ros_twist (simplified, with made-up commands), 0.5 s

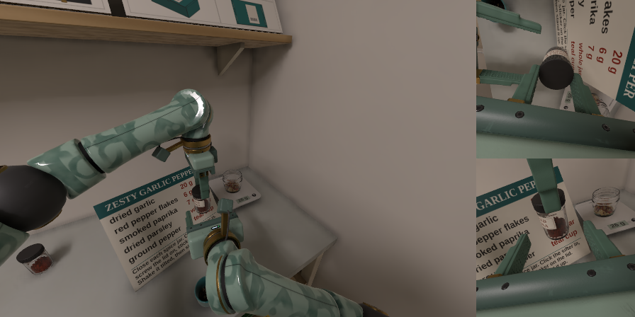R 509 34 171, 94 27 -23, 27 -96 0, 78. L 556 44 212, 1 1 -100, 94 35 1, 46. Base. Camera 170 -11 509, 87 -10 -48, -12 -99 0

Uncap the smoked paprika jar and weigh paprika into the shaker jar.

right_twist: {linear: {x: 0.105, y: 0.031, z: -0.027}, angular: {x: 0.00, y: 0.00, z: 0.00}}
right_gripper: {position: 0.078}
left_twist: {linear: {x: 0.000, y: 0.000, z: 0.000}, angular: {x: 0.00, y: 0.00, z: 0.00}}
left_gripper: {position: 0.036}
cmd_vel: {linear: {x: 0.000, y: 0.000}, angular: {z: 0.000}}
